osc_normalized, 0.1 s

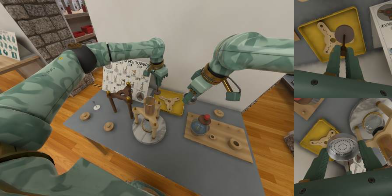R 490 -31 1053, 14 22 -96, -85 52 -1, 56. L 614 144 985, 15 -9 -98, 52 86 -1, 11. Base. Head 22 46. Camera 151 30 1349, 64 26 -72, 37 -93 0

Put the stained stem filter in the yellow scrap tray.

[0.000, 0.000, 0.000, 0.000, 0.000, 0.000, 0.19, 0.012, 0.003, -0.138, 0.000, 0.000, 0.000, 1.00, 0.000, 0.000, 0.000, 0.000, 0.000]
